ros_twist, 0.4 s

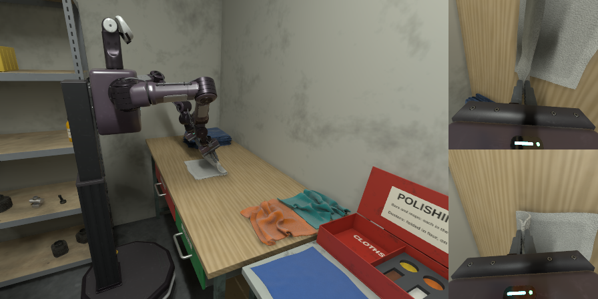R 536 -53 914, 46 -1 -89, -89 1 -46, 5. L 526 176 933, 46 0 -89, -89 0 -46, 4. Base. Camera -4 -1195 1441, 43 83 -34, 89 -45 3

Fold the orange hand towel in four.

right_twist: {linear: {x: -0.061, y: 0.002, z: -0.048}, angular: {x: 0.00, y: -0.12, z: 0.00}}
right_gripper: {position: 0.000}
left_twist: {linear: {x: -0.070, y: 0.001, z: -0.063}, angular: {x: 0.00, y: -0.12, z: 0.00}}
left_gripper: {position: 0.002}
cmd_vel: {linear: {x: 0.000, y: 0.000}, angular: {z: 0.000}}
